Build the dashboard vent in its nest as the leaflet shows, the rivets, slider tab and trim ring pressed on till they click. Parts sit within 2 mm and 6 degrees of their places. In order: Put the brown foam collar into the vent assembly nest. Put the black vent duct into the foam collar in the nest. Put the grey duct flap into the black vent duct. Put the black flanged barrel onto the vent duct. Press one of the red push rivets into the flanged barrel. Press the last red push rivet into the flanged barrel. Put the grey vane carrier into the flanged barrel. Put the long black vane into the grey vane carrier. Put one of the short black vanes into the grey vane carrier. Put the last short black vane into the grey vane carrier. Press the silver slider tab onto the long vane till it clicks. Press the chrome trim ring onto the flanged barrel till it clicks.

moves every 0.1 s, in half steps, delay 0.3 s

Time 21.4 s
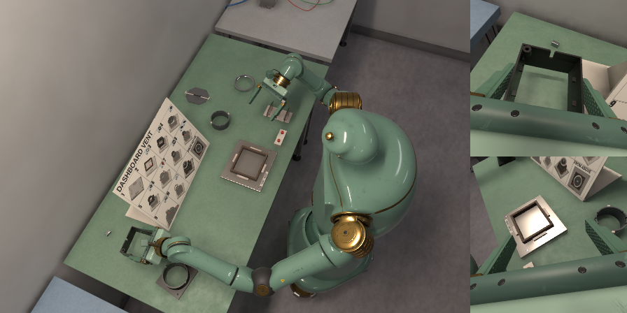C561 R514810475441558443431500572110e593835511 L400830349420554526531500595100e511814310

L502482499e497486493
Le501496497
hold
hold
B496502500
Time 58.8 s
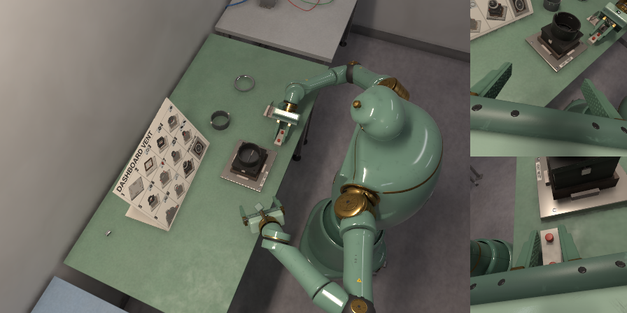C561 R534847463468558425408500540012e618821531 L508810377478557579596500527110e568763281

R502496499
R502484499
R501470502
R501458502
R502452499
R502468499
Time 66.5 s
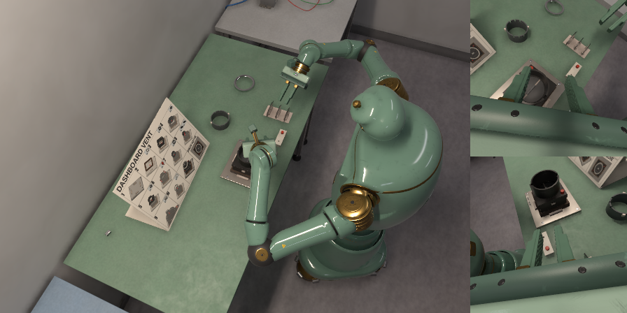C561 R544807490445557439426500567019e641796543 L513801443495567575600500507055e509797338

R572508561500534500500e601362437 L557568552496508500500
R562510558500532500500e578416438 L553578543496508500500
R548512547500524500500 L550584535496510502500
R525508524500512500500 L543588525496510502500
R509502507 L538586518497508499500
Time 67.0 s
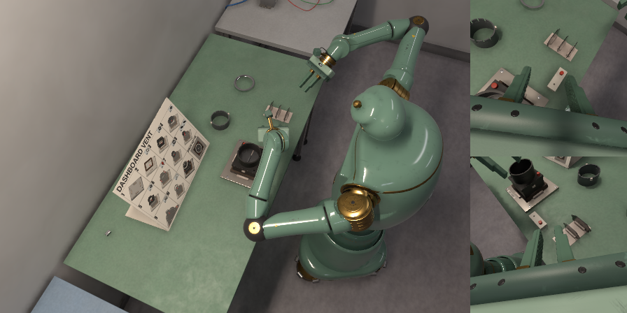C561 R564809507428557460451500587019e673760530 L529817460501570572600500499055e508804355

L531574511497506499500
R500500500 L522556506498504501500
L512530502498502501500
hold
hold
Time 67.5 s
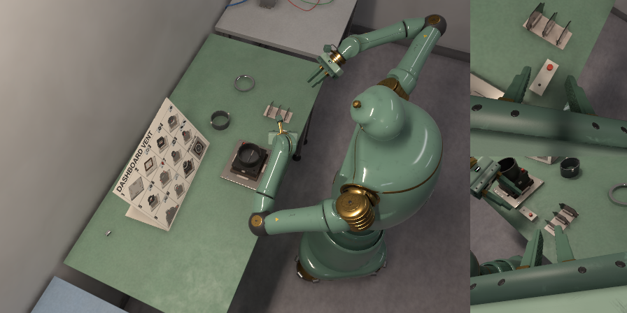C561 R567810510426557464456500590019e677758527 L538837465505572570600500493055e513816360

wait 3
R499500498
hold
R501498497
hold
hold
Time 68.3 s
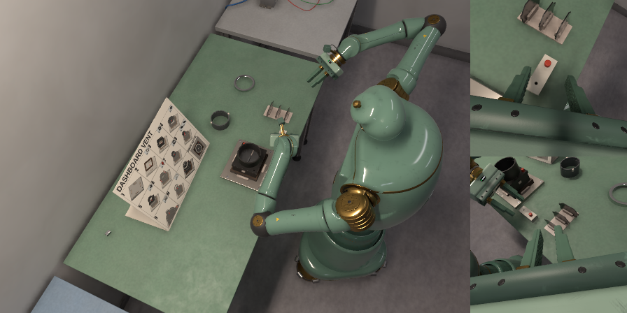C561 R567811510426557464456500590019e676758527 L539839465505572569600500492055e514816360

R500500500 L502506525500500500475
L501512548
L501514548
L502516534
L501522517
L500526504
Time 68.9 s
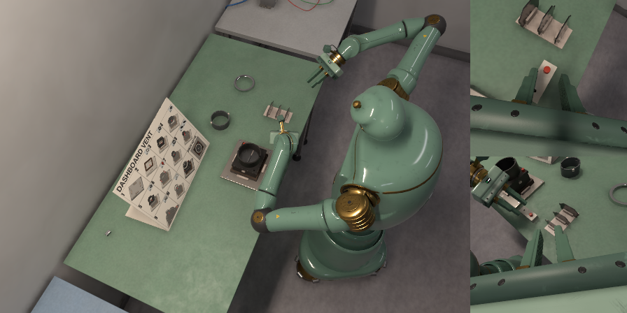C561 R567811510426557464456500590019e676758527 L539842473506572569600500492030e515817367

L500518500
hold
hold
L500498500500500500470
hold
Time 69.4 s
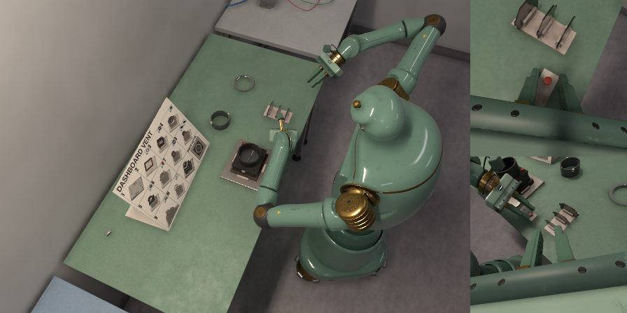C561 R567811510426557464456500590019e676758527 L539847475506572569600500492030e517820368

hold
hold
L501496497
L501484497
L500470500
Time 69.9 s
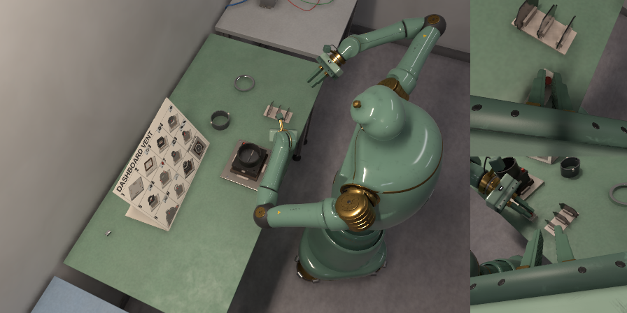C561 R567811510426557464456500590019e676758527 L539846475506572569600500492012e516820368

L500458500
L502452499
L502468499
L500488500
hold
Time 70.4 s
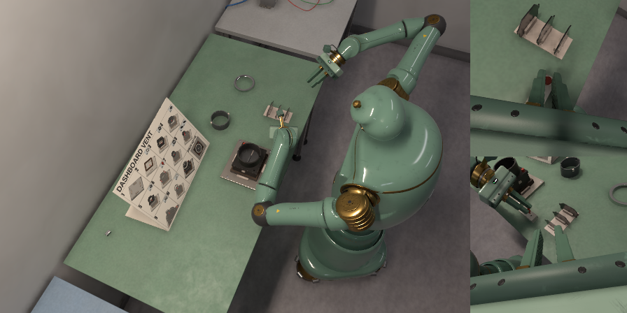C561 R567811510426557464456500590019e676758527 L539837475505572569600500492012e514815370

hold
L498462494500498500500
L495424487500496500500
L491406478500496500500
L485402470500494500500
L475408456500494500500
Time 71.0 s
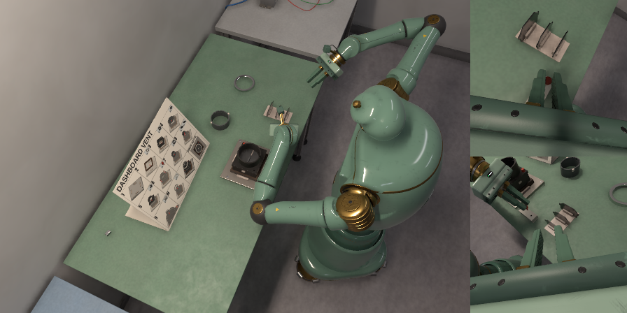C561 R567811510426557464456500590019e676758527 L538828474504572569600500494012e512809370

L469418443500494500500
L460438428500494500500
L453460416500494500500
L450480408498494501500
L449494406498496501500
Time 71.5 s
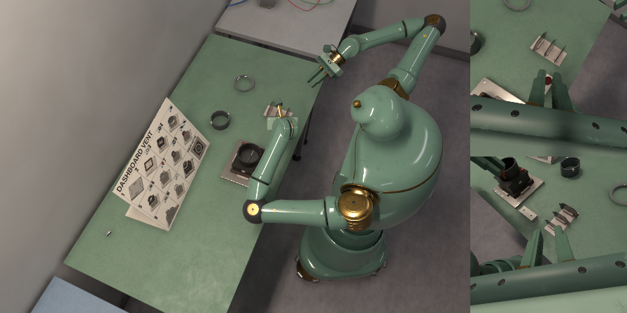C561 R567811510426557464456500590019e676758527 L531805460500571570600500500012e506796360

L449506406499494498500
L448516405499494498500
L453532411498494501500
L457552420498494501500
L464572437499494498500
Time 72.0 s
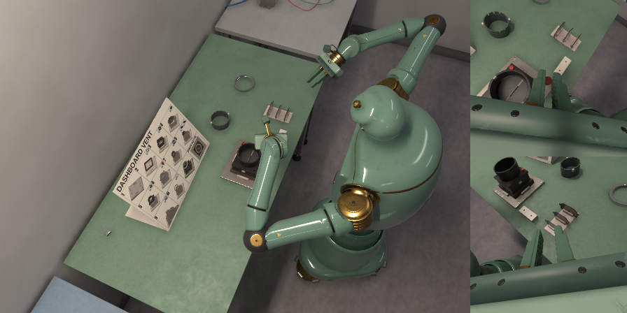C561 R567811510426557464456500590019e676758527 L518803437497571570600500505012e510796331

L473584453499494498500
L485580470500494500500
L492566482
L496536491
hold
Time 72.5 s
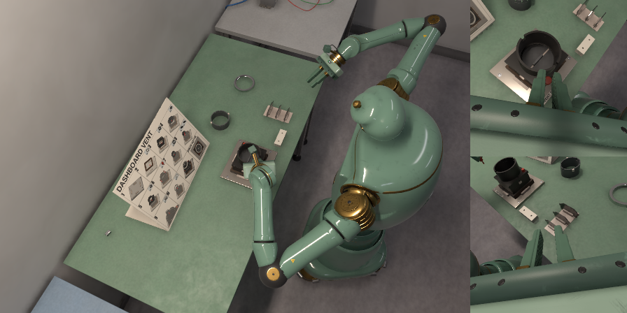C561 R567811510426557464456500590019e676758527 L508821420494572569600500510012e522801312

hold
hold
hold
L498502516
L495506530
L497506528498500501500
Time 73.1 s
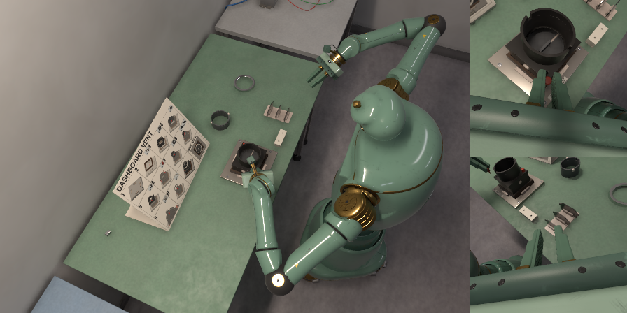C561 R567811510426557464456500590019e676758527 L507828418493572569599500511012e524803310

L498506516
L501508506
L503512501
L500514500
L500512500
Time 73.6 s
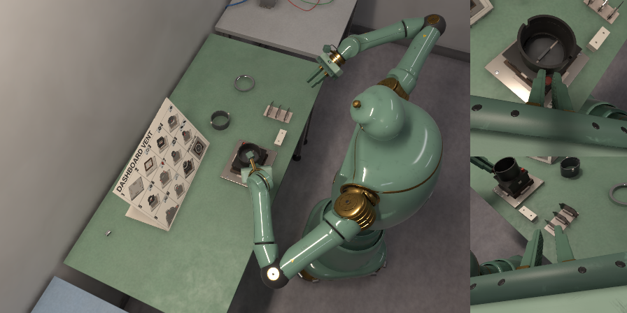C561 R567811510426557464456500590019e676758527 L507830424493572569599500511012e521806316

L502508499
L502502499
hold
hold
hold
